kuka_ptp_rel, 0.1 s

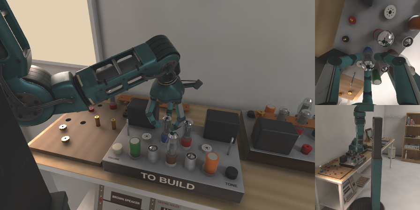R joints 79 1 106 30 -80 132, 203 -336 146, 0 -2 -100, -88 48 -2, 37, tips 0 -27 152, 24 14 152, -23 13 152. Torso joints 835. Base. Camera -251 -203 497, 83 -19 -52, -21 -98 2

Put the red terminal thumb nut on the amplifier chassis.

PTP_REL {A1 0.02, A2 0.11, A3 1.08, A4 -0.09, A5 -1.03, A6 0.58}
GRIP(38.8)
